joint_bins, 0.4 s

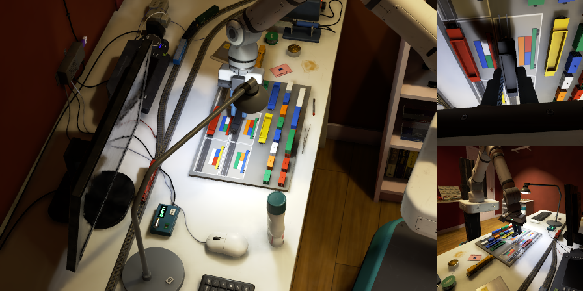R joints 5 52 90 24 47 54, 639 13 65, -7 31 -95, -98 -21 0, 19. Torso joints 417. Base. Camera 68 1209 1421, 31 -59 -75, -90 -43 -4

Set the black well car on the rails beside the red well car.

147 160 60 113 166 130 37 128 128 128 128
